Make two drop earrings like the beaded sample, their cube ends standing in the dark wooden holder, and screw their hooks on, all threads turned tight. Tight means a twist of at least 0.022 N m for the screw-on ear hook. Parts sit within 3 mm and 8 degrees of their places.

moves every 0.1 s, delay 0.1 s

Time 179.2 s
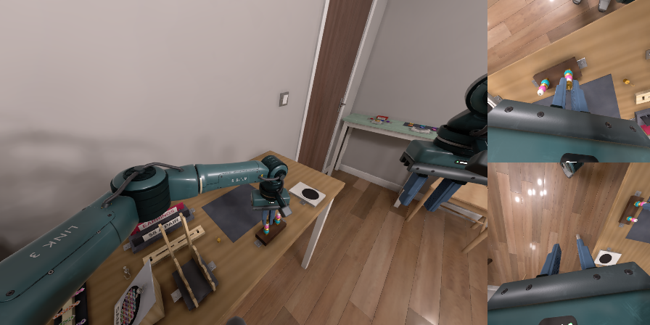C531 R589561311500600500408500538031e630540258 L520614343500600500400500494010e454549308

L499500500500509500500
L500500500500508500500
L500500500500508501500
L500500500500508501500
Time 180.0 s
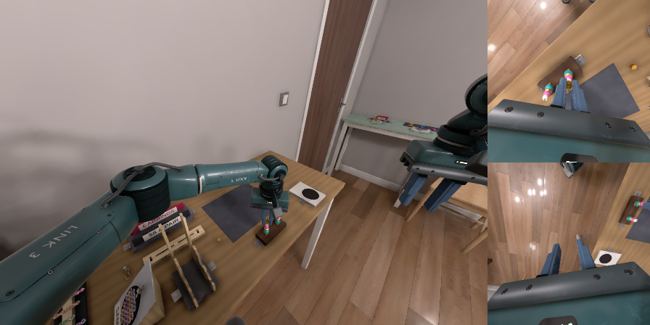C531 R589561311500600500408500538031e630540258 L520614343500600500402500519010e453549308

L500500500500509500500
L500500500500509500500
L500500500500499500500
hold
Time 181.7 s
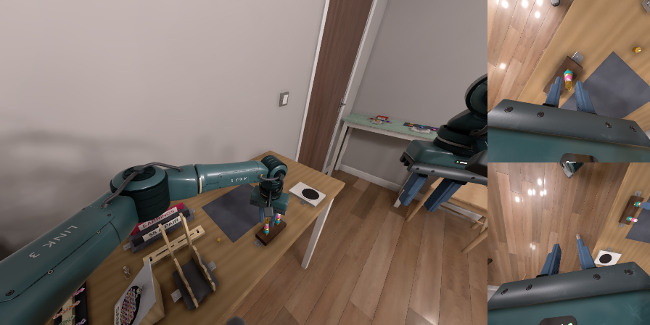C531 R589561311500600500408500538031e630540258 L520614343500600500410500543025e453549308

L500495500
L500488500
L499478499
R499500500500500500496 L498471498
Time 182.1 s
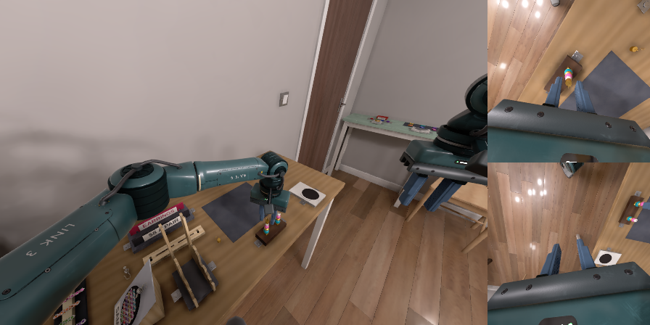C531 R589561311500600500408500538031e630540258 L520612343500600500410500543025e453547308

R495502501500501500500 L493472495
R489505502500503500500 L487475491
R479510505500506500500 L480474486
R469514507500508500500 L473472481
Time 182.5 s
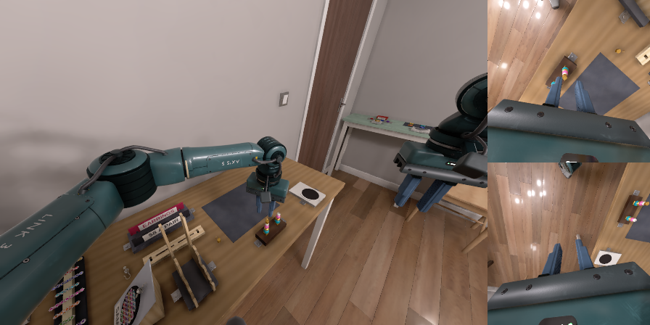C531 R586562312500600500409500541027e630540259 L516598340500600500410500543025e448541309

R460518509500510500500 L468471478
R455521510500512500500 L466472476
R453522511500513500500 L465474474
R453522511500512501500 L463475473
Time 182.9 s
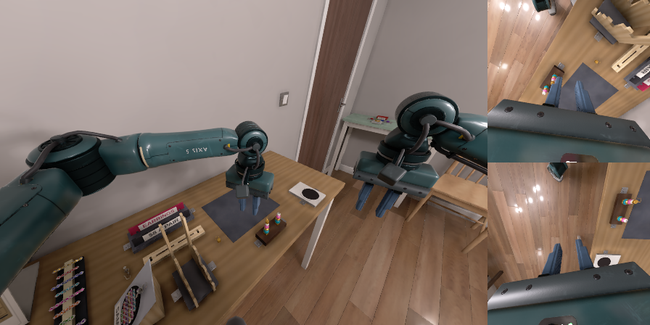C531 R568571316500600500417500556027e625542271 L502586330501600501410500543025e431534308

R453522511500512501500e476504534 L462476473
R454521511500513500500 L462477473
R453521511501513500500 L462478473
R453522510501513501500 L462480473
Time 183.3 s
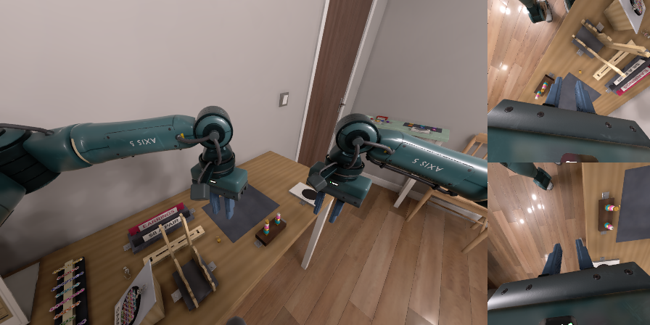C531 R548581321501600500429501570027e614545287 L485576318501600500410500543025e414529303

R453522510500512501500 L461480472
R454522511500512500500 L462481472
R454522511500513500500 L464483474
R453521510500513501500 L467485476e470494473
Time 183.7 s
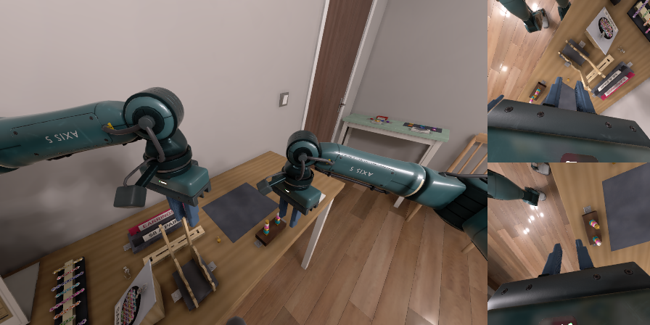C531 R527590326501600500444501583027e599550300 L469567307501600500410501543025e397526294

R454521510500512501500 L473487480
R454522511501512500500 L479490485500500501500
R454522511501512500500 L486494490
R453522511500513501500 L491497494
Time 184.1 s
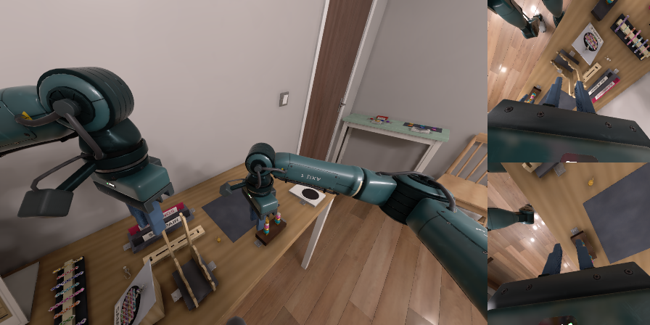C531 R507600331501600500461501592027e580554309 L458561299500600501410500543025e387524284

R454522511500513501500
R455522511501512500500
R459523510501512500500 L500500500
R466524508501511501500
